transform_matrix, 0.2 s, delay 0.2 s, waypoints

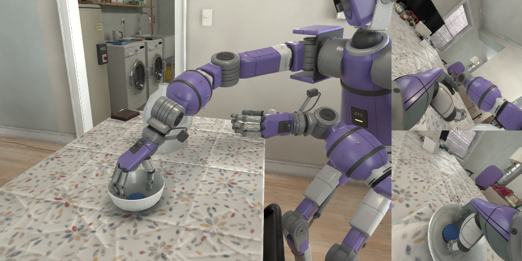R 740 -163 44, 0 0 -100, 100 2 0, 51, tips 15 15 124, 22 80 126, 3 81 125, -12 74 122. L 440 -117 218, 38 -92 -5, -93 -38 0, 45, tips 15 -16 124, 21 -77 126, 4 -77 125, -12 -77 122. Camera 951 451 481, -50 -78 -38, -85 53 3
right matrix: -0.025 1.000 -0.005 0.740 1.000 0.025 0.003 -0.163 0.003 -0.005 -1.000 0.044; gripper: 0.051; thumb: 0.015 0.015 0.124; index: 0.022 0.080 0.126; middle: 0.003 0.081 0.125; ring: -0.012 0.074 0.122
left matrix: 0.017 -0.925 0.379 0.440 -0.051 -0.380 -0.924 -0.117 0.999 -0.004 -0.054 0.218; gripper: 0.045; thumb: 0.015 -0.016 0.124; index: 0.021 -0.077 0.126; middle: 0.004 -0.077 0.125; ring: -0.012 -0.077 0.122

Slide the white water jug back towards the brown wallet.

right matrix: -0.025 1.000 -0.005 0.740 1.000 0.025 0.004 -0.163 0.004 -0.004 -1.000 0.082; gripper: 0.062; thumb: 0.015 0.008 0.124; index: 0.022 0.086 0.125; middle: 0.003 0.086 0.125; ring: -0.012 0.086 0.122
left matrix: 0.014 -0.928 0.372 0.440 -0.049 -0.373 -0.927 -0.118 0.999 -0.005 -0.051 0.219
